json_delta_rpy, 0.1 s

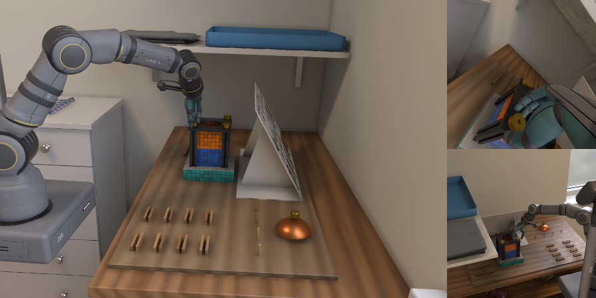R 430 357 996, 1 -1 -100, 14 99 -1, 32, tips 13 17 104, 21 62 105, 5 61 105. Base. Camera 600 -832 1344, -6 94 -34, 100 7 3

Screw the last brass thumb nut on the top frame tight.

{"arm": {"position": {"x": 0.1, "y": 0.5, "z": -0.2}, "rotation": {"roll": 0.2, "pitch": 0.0, "yaw": 11.1}, "grip": 0.38, "index": {"index_x": -1.0, "index_y": -2.1, "index_z": 0.0}}}
